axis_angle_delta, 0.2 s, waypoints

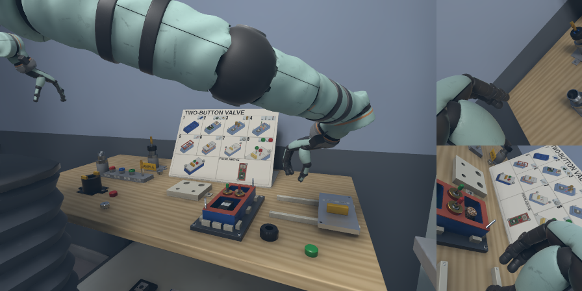R 461 -529 121, 8 11 -99, 61 78 14, 26, tips 13 20 104, 18 59 105, 3 59 105. L 429 360 328, 0 0 -100, -100 0 0, 81, tips 13 10 103, 18 -89 104, 3 -90 105. Base. Camera -129 -592 321, 89 41 -21, 41 -91 -3

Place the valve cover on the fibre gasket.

right position: 0.5 -3.6 -0.1; rotation: 0.01 -0.05 -1.00 17.6; gripper: 2.6; thumb: 0.0 0.0 0.0; index: 0.0 0.0 0.0; middle: 0.0 0.0 0.0
left position: 0.0 0.0 0.0; rotation: -0.09 -0.99 0.06 0.1
base: 0.0 0.0 0.0
